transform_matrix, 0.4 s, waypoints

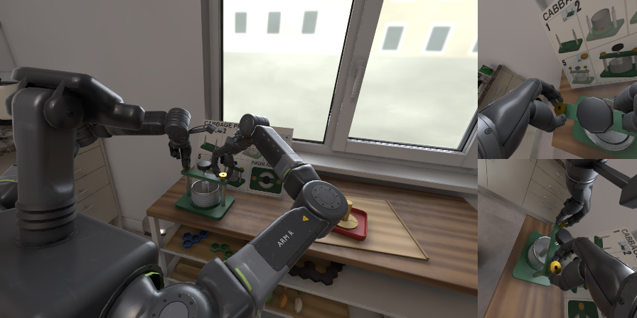R 585 -46 156, 0 0 -100, 20 98 0, 23, tips 15 28 124, 24 66 125, 6 66 125, -10 40 66, -22 40 59. L 586 110 158, 0 0 -100, -80 -60 0, 25, tips 15 -26 124, 24 -66 126, 6 -67 126, -10 -41 66, -22 -39 59. Base. Camera -25 -341 539, 84 33 -43, 38 -93 3
right matrix: -0.979 0.202 -0.003 0.585 0.202 0.979 0.002 -0.046 0.003 0.001 -1.000 0.156; gripper: 0.023; thumb: 0.015 0.028 0.124; index: 0.024 0.066 0.125; middle: 0.006 0.066 0.125; ring: -0.010 0.040 0.066; little: -0.022 0.040 0.059
left matrix: 0.597 -0.802 0.000 0.586 -0.802 -0.597 0.005 0.110 -0.004 -0.003 -1.000 0.158; gripper: 0.025; thumb: 0.015 -0.026 0.124; index: 0.024 -0.066 0.126; middle: 0.006 -0.067 0.126; ring: -0.010 -0.041 0.066; little: -0.022 -0.039 0.059
base: 0.000 0.000 0.000

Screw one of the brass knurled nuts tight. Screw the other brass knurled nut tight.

right matrix: -0.588 0.809 -0.005 0.584 0.809 0.588 -0.001 -0.046 0.002 -0.005 -1.000 0.157; gripper: 0.005; thumb: 0.019 0.061 0.111; index: 0.022 0.048 0.120; middle: 0.005 0.050 0.118; ring: -0.010 0.040 0.061; little: -0.020 0.040 0.056
left matrix: -0.104 -0.995 -0.005 0.586 -0.995 0.104 0.001 0.110 -0.001 0.005 -1.000 0.158; gripper: 0.006; thumb: 0.017 -0.053 0.115; index: 0.022 -0.052 0.121; middle: 0.006 -0.054 0.120; ring: -0.010 -0.041 0.061; little: -0.020 -0.039 0.055
